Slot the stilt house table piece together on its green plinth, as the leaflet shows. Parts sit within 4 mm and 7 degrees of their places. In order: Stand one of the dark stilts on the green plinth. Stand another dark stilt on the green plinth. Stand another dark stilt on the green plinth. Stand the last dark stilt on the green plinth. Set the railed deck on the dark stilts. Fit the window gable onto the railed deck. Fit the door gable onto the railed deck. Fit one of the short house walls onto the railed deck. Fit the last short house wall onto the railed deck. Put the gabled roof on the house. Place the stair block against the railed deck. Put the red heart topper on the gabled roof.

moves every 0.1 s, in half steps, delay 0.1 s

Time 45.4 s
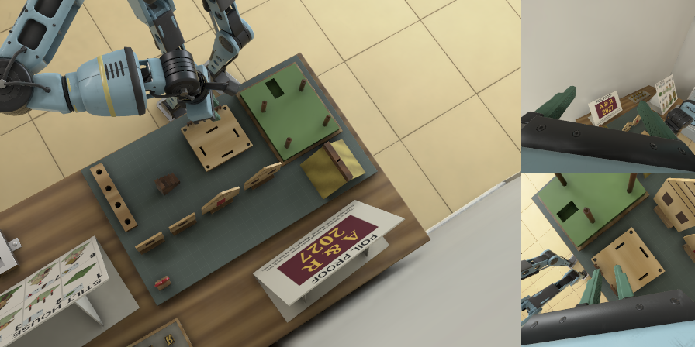C571 R500804382532595506519500402024e406744370 L574695414492514401402519511110e621720524

R455514490500462503500
R455516490499462502500
R460516491499468502503
R469516493499476502500
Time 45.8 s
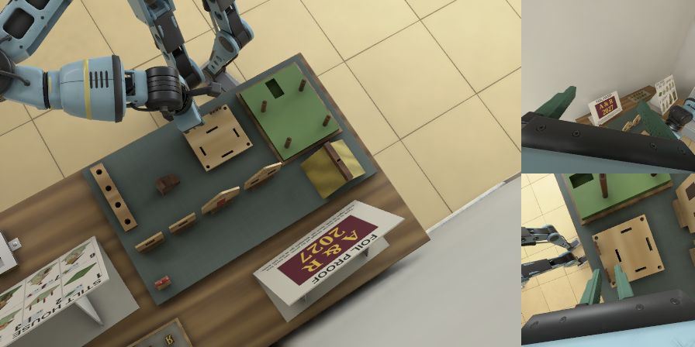C571 R491806381528595513542500409024e401740372 L575695414492514401402519511110e621720524

R479514495500484500500
R488510496500490500500
hold
hold
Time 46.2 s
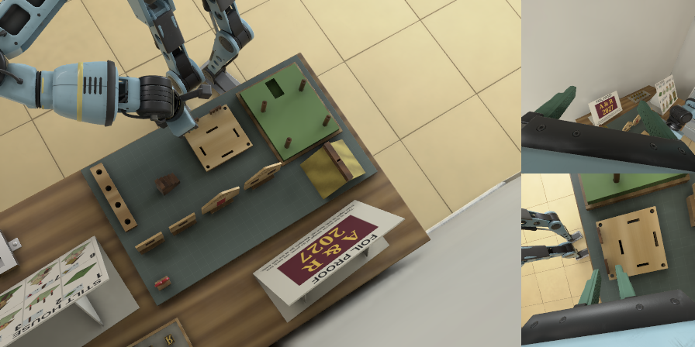C571 R488809380526595516552500415027e398737374 L574695414492514401402519511110e621720524

hold
R500500500
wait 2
R504514505
R507528507
R510532507
R509528504
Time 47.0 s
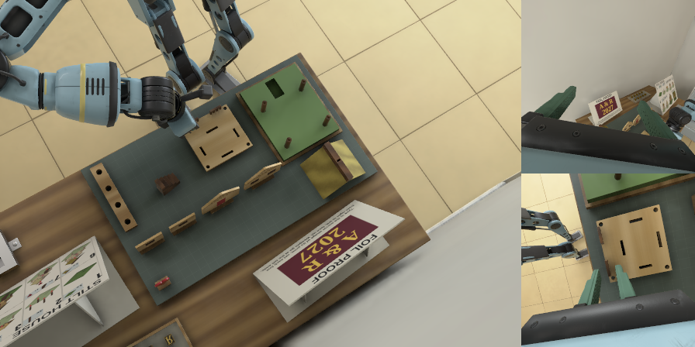C571 R488812381526595516552500415027e399739373 L574695414492514401402519511110e621720524

R505516503
hold
R500500500
R498500499500500500473
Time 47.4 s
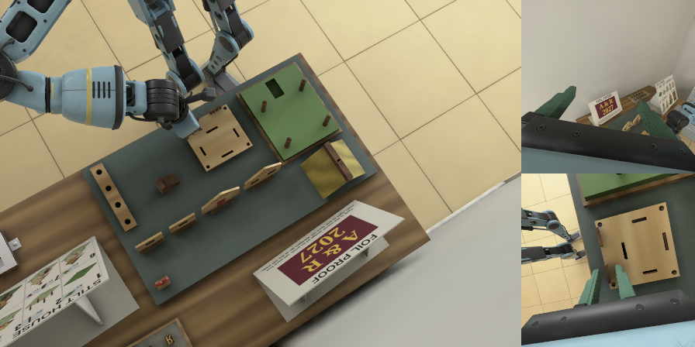C571 R490816381526595516552500415027e401742373 L574695414492514401402519511110e621720524

hold
R500500500
hold
hold
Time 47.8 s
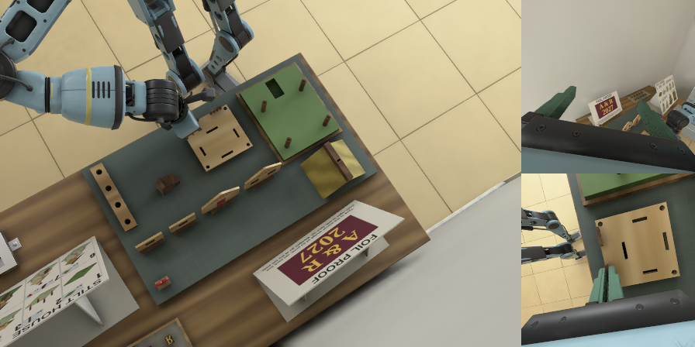C571 R489816381526595516552500415004e401742373 L574695414492514401402519511110e621720524

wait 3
R500486500
R504470501
R523454506
R545444512
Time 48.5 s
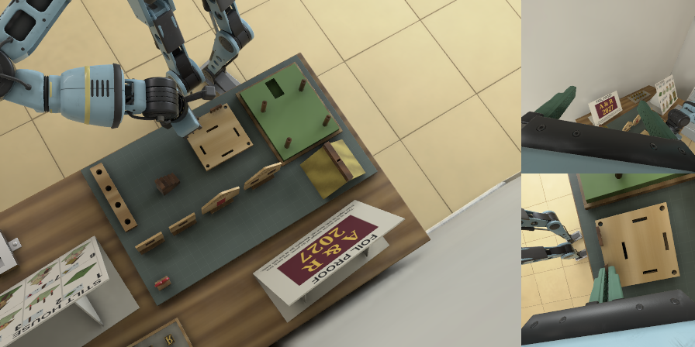C571 R490812381526595516552500414004e401741372 L574695414492514401402519511110e621720524

R561438518e551518473
R571440521
R580452522
R586468524
